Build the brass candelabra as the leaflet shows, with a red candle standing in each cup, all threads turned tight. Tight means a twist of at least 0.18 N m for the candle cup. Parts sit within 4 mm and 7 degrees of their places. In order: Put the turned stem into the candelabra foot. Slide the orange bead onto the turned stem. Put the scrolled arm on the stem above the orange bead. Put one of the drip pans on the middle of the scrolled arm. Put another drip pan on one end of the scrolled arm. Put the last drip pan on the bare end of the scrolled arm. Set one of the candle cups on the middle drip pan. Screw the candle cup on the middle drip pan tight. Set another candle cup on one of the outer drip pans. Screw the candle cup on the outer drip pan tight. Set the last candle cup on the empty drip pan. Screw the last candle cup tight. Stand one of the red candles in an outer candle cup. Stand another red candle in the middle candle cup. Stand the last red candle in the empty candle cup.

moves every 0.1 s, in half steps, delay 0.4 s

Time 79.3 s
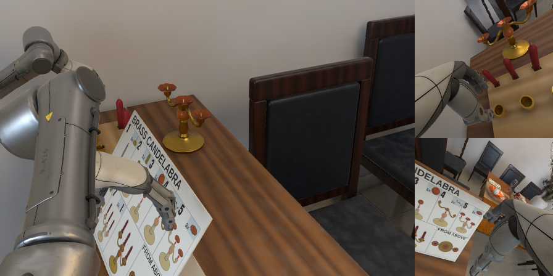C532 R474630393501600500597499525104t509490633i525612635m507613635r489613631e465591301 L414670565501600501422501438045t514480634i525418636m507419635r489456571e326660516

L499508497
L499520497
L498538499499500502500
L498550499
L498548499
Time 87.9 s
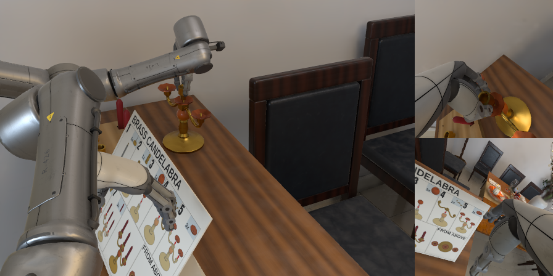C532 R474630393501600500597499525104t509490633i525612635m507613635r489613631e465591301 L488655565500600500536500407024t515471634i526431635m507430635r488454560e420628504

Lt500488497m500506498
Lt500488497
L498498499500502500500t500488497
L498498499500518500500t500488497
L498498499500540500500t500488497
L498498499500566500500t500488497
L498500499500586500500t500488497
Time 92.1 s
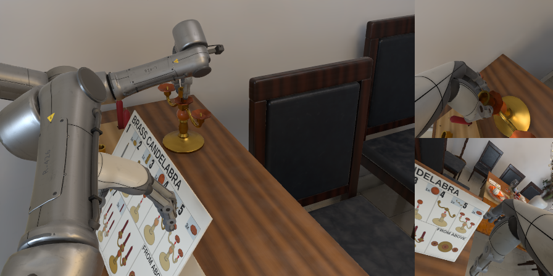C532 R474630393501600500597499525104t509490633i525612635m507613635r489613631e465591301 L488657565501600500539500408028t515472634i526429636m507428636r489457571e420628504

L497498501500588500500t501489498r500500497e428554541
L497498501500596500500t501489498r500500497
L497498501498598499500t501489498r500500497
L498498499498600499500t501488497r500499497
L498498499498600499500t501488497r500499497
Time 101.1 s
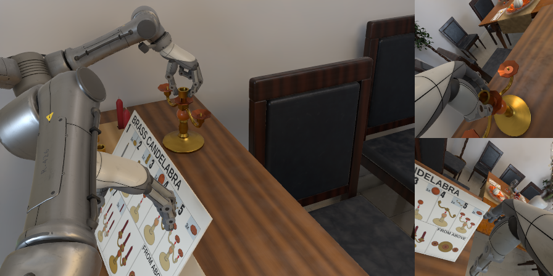C532 R474630393501600500597499525104t509490633i525612635m507613635r489613631e465591301 L488657565499600501401499510025t515470634i526429635m507429634r489454561e389630531

L495496497500484500500i500499500
L497498498500458500500t500500499i500499500m500499500
L498498499502432501500t500501500i500499500m500499500
L498498499502412501500i500498500m500499500e462566485
L498498496501402498500
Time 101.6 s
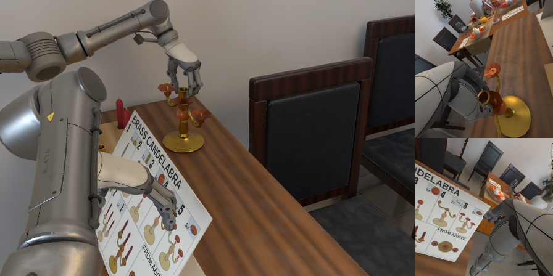C532 R474630393501600500597499525104t509490633i525612635m507613635r489613631e465591301 L488657565500600500415500552027t515471634i526428635m507429634r489454560e397619532

L499498497501400498500
L499498497501400498500
L499498497503402499500t500501500r500501503
L499498497502402501500m500499500r500501506
L499496497502400501500t500501501i500499500r500503507
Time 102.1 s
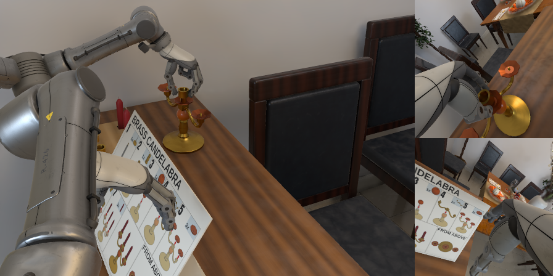C532 R474630393501600500597499525104t509490633i525612635m507613635r489613631e465591301 L488657565499600500401499490031t515473633i526425635m507426635r489454560e387633530

L499498497502400501500m500499501r500501506
L498498496501400503500
L498496496501400503500
L498496496502404504500t500498500i500502500m500501500r500500503
L498496496502422504500t500499500i500505500m500505500
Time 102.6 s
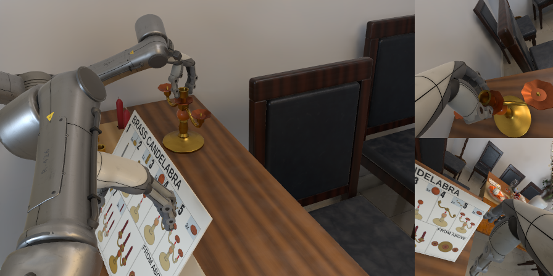C532 R474630393501600500597499525104t509490633i525612635m507613635r489613631e465591301 L488657565501600499448500414032t515474634i526425635m507426635r489456566e396641519

L498496496502444504500m500505500
L497496498502470501500i500505500m500504500
Lt501494499i500500499m500500499r500500499
Lt501488498i499503499m500502499r500500497
Lt501485497i499504499m500504498
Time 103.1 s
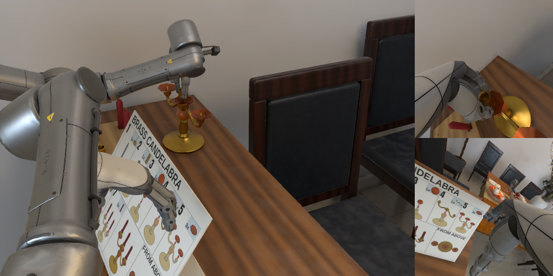C532 R474630393501600500597499525104t509490633i525612635m507613635r489613631e465591301 L488657565501600499531499405032t514474634i526426635m507426635r489457571e416630506

L498498499500504500500t501486497r500500497
L497498501500520500500t501487497i500506499m499504499r500500497
L497498501500540500500t501487497r500500497
L497498501500566500500t501487497r500500497
L497498501500588500500t501487497r500499497e426550545
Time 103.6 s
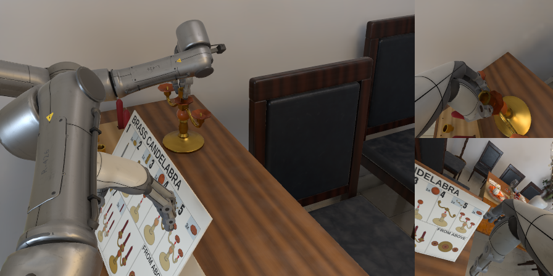C532 R474630393501600500597499525104t509490633i525612635m507613635r489613631e465591301 L488657565500600500544500410026t515471634i525429635m507430635r489456569e420627504

L496498502500598500500t501488497r500499497
L497498501500602500500t501487497r500499497
L497498501498602499500t501487497
L497498501498600499500t500488497r500499498
L497498498498600499500t500488497
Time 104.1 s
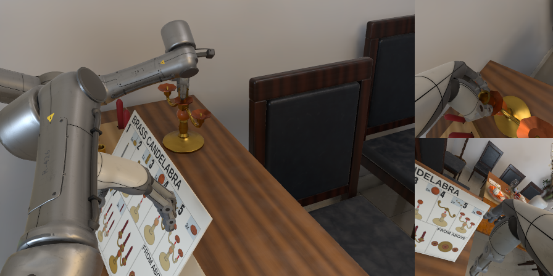C532 R474630393500600501597499525104t509490633i525612635m507613635r489613631e465591301 L488657565500600500499500400024t515471634i526430635m506431635r489456564e409637511

L497498498498600499500t500488497r500499499
L497498498498600499500t500488497i498506498r500499499
L497498498498600499500t500489497m501505498
L497498498498600499500t500489497
L497498498497596498500t500489497i499507498
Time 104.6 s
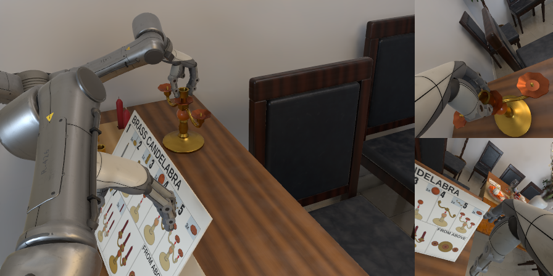C532 R474630393501600501597499525104t509490633i525612635m507613635r489613631e465591301 L488657565499600500420499441024t515470634i526429635m506430635r489455561e391640523

L498498496497580498500t500489497
L496496495498556499500t500492498i499505499m500504499
L496496495500530500500t500497500i500501500m500501500
L495496497500508500500t500499500i500499500m500499500
L495496497500484500500t500501500i500499500
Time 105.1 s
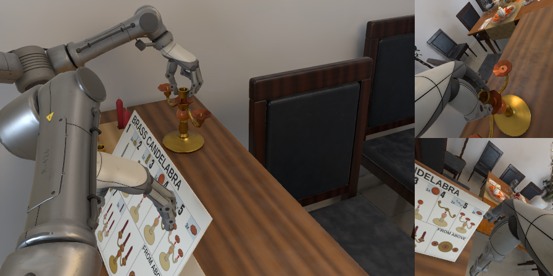C532 R474630393501600500597499525104t509490633i525612635m507613635r489613631e465591301 L488657565499600501404499527024t515470634i525429635m507430635r489454560e391626532

L497498498500460500500i500499500m500499500
L497498498500432500500t500501500i500499500
L497498498500412500500t500503500i500497500m500498500
L498498496501402498500e474564478
L499498497501400498500t500502500m500498499
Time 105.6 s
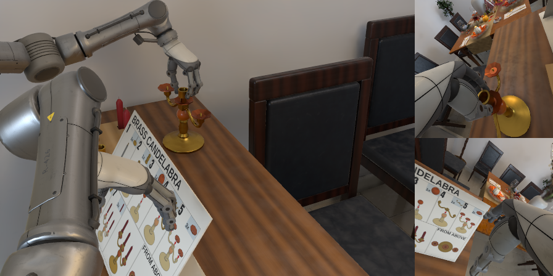C532 R474630393501600500597499525104t509490633i525612635m507613635r489613631e465591301 L488657565500600500412500548027t515471634i526427635m507428635r489454560e395620532

L499498497501400498500r500501501
L499498497503400499500i500501500m500499500r500502504
L499498497502400501500r500501506
L500496496502400501500r500501506
L499496497502400501500r500501506
